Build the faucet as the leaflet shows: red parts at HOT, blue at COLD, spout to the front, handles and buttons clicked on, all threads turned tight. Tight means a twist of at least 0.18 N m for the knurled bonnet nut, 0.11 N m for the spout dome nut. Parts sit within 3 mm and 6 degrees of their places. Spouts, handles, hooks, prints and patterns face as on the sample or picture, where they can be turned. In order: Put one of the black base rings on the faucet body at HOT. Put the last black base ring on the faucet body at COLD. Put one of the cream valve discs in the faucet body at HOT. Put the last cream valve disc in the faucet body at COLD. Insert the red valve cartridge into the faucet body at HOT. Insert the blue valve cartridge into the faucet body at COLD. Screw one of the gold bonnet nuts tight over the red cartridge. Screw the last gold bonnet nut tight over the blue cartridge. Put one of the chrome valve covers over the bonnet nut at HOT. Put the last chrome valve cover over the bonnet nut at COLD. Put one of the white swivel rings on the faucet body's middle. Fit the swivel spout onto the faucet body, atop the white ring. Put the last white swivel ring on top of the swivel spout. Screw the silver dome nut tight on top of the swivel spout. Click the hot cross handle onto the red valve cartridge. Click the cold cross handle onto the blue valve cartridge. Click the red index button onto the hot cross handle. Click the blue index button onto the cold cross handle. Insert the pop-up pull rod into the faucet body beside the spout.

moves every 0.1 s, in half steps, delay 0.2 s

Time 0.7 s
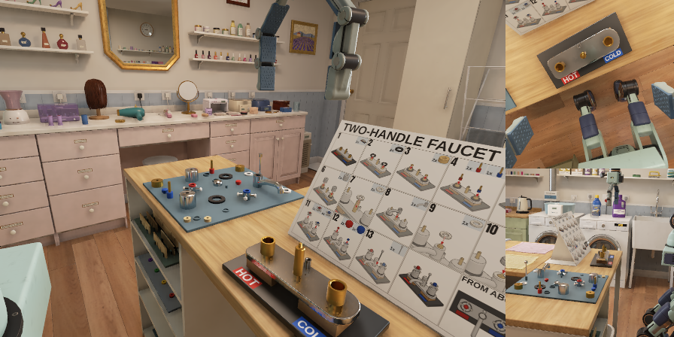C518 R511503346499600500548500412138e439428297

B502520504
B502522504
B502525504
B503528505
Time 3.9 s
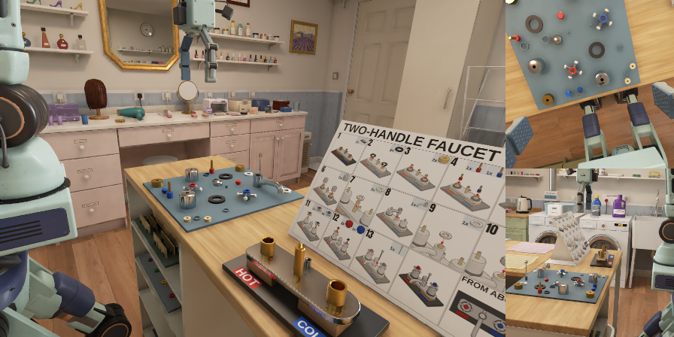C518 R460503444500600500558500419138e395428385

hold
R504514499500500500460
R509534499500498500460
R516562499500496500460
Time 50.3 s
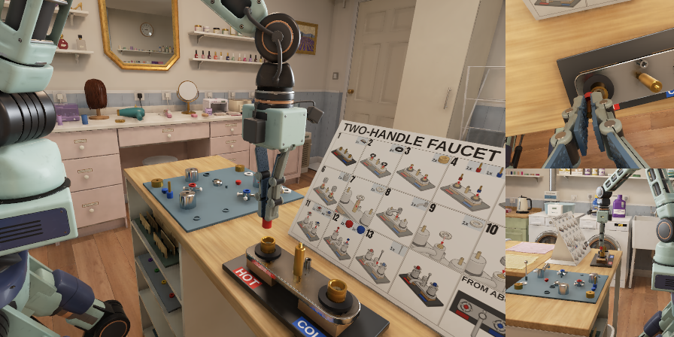C518 R507556368500600501565501424006e433440372

hold
hold
hold
R500502500
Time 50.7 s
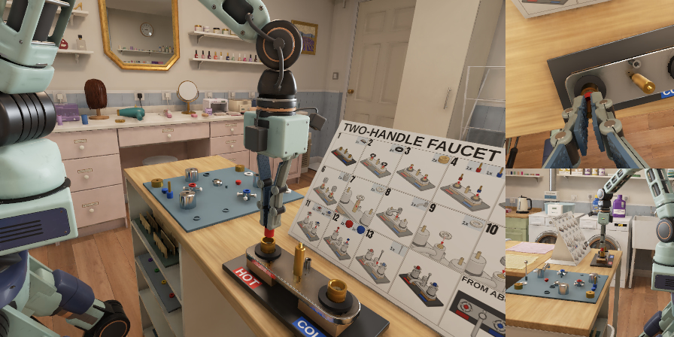C518 R508558367500600500565500424006e433441372

R500506500
R499508498
R497510499
R497510499
R500510500
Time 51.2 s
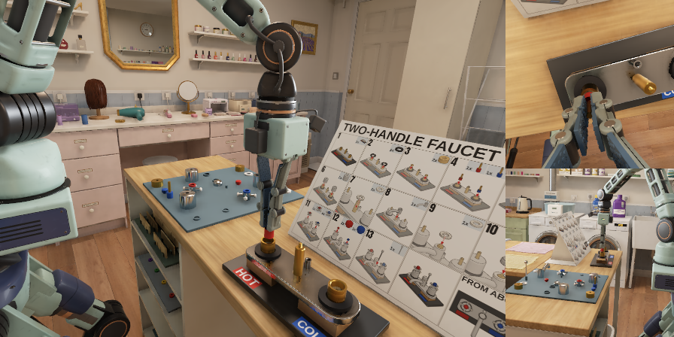C518 R508559366500600500565500424006e434441372

R500508500
R500504500
hold
hold
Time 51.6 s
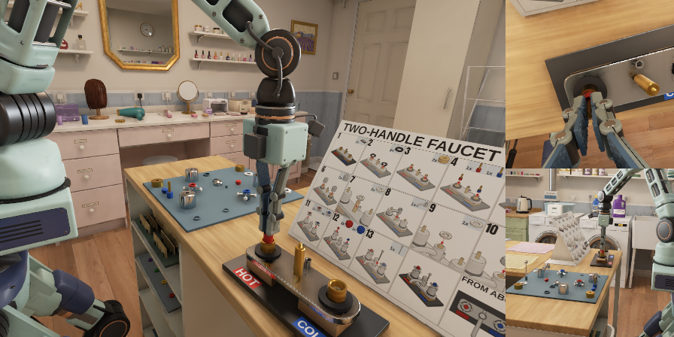C518 R507561366500600500565500424006e434441372

R500508500
R500514500
R500520500
R500526500
R500526500
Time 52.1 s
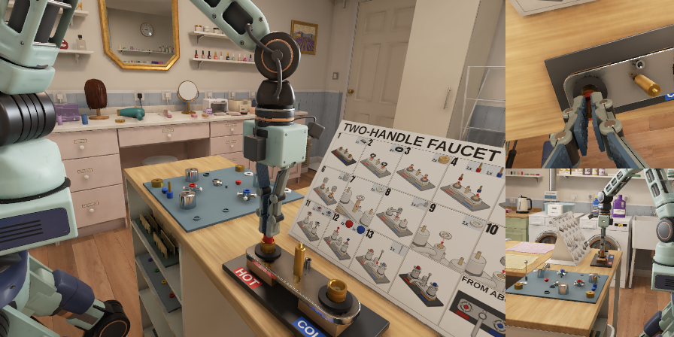C518 R507562366500600500565500424006e435442372

R500530500
hold
R500532500
hold
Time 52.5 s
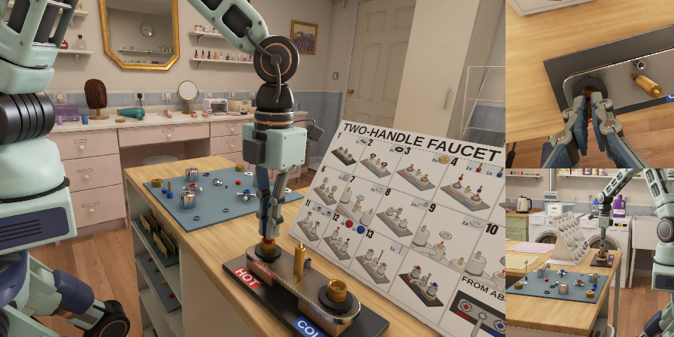C518 R507563366501600500565499424006e436442372

hold
R500516500
R500504500
R500500500
R500500500500500500513
hold
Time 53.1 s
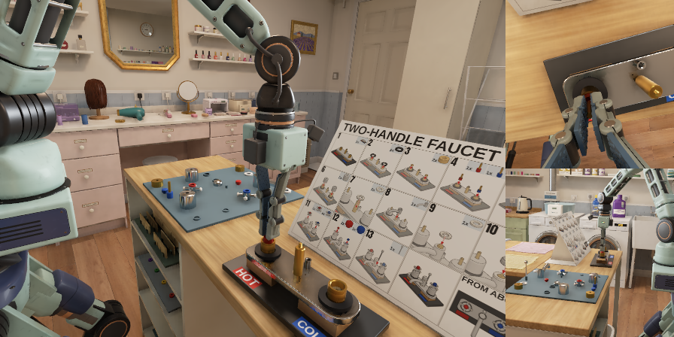C518 R507563366500600500565500424006e435442372

hold
hold
R501498502
R501490502
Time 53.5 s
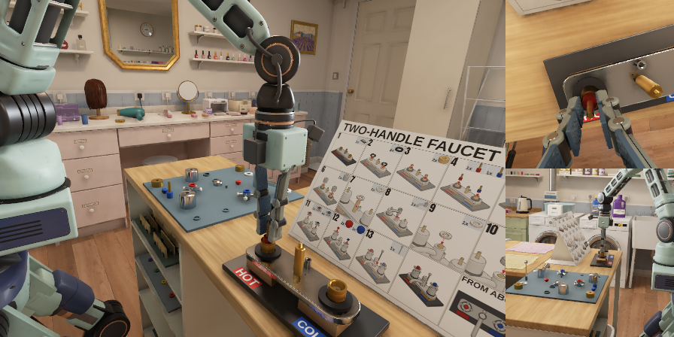C518 R507563366500600500565500424020e435442372

R500478500
R500460500
R495448503
R475452527
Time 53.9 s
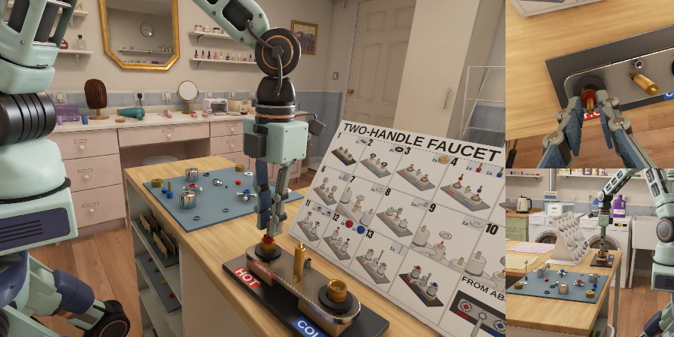C518 R507558367500600500565500424020e433440372

R454466553
R437484571
R433500576
R430508579
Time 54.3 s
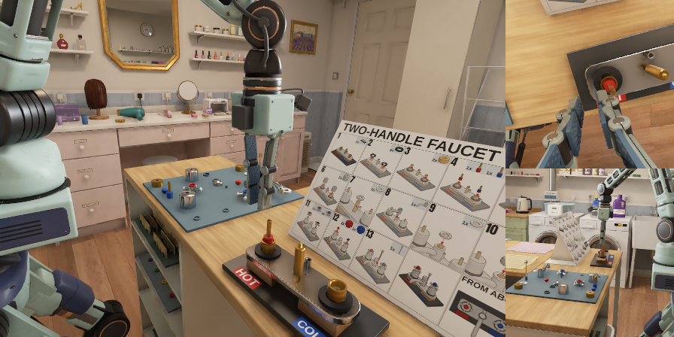C518 R498550376501600500565499424020e422435376

R430510579
R430510579501500502500
R428510580
R430510581
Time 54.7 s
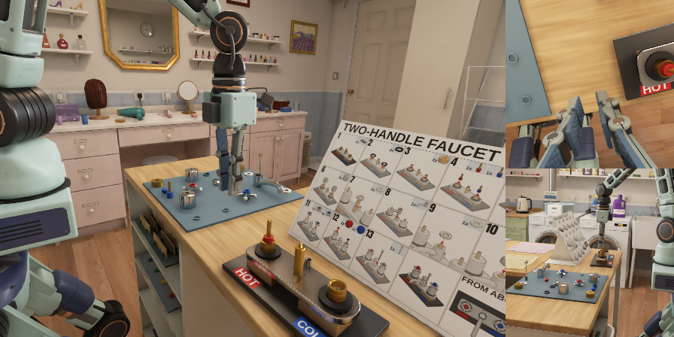C518 R483552393501600499565499424020e412431381

R431510580
R432512578
R430514579
R430516579
